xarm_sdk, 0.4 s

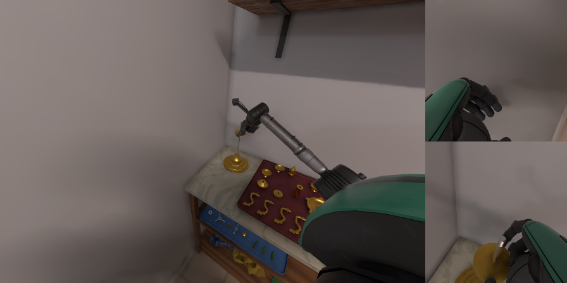R 587 -470 222, 35 21 -91, 50 -87 -1, 32, tips 17 18 108, 15 85 115, 7 45 63, -10 43 56, -22 42 51. L 268 230 -13, -3 4 -100, -100 5 3, 39, tips 15 -20 124, 21 -74 125, 4 -74 126, -12 -75 122, -28 -76 109. Base. Head -28 33. Camera 88 -41 603, 73 -39 -56, -46 -89 1
right.set_servo_cartesian([587.0, -470.1, 221.7, -179.4, -24.0, 29.7])
right.set_gripper_position(286)
right.move_thumb(16.8, 17.7, 108.3)
right.move_index(15.0, 84.7, 114.9)
right.move_middle(6.7, 45.4, 62.7)
right.move_ring(-9.8, 42.5, 55.8)
right.move_little(-22.0, 41.6, 51.0)
left.set_servo_cartesian([267.6, 230.2, -13.2, 178.0, 2.4, -92.7])
left.set_gripper_position(345)
left.move_thumb(14.7, -19.7, 124.3)
left.move_index(21.0, -73.6, 125.4)
left.move_middle(4.1, -73.6, 125.5)
left.move_ring(-12.4, -74.6, 121.7)
left.move_little(-27.6, -76.5, 109.2)
base.move(0.0, 0.0, 0.0)
head.move(-27.5, 33.1)

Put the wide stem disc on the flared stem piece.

right.set_servo_cartesian([587.0, -470.3, 170.4, -179.4, -24.0, 29.6])
right.set_gripper_position(155)
right.move_thumb(16.1, 30.2, 103.3)
right.move_index(17.0, 64.6, 110.9)
right.move_middle(6.7, 44.6, 63.3)
right.move_ring(-10.0, 42.3, 55.8)
right.move_little(-21.3, 40.8, 51.8)
left.set_servo_cartesian([267.7, 230.2, -13.2, 178.0, 2.4, -92.7])
left.move_thumb(14.8, -19.3, 124.5)
left.move_index(20.9, -73.8, 125.5)
left.move_middle(4.1, -73.7, 125.2)
left.move_ring(-12.5, -75.0, 121.7)
left.move_little(-27.5, -76.6, 109.1)
base.move(-0.1, 0.0, 0.0)
head.move(-27.5, 33.0)
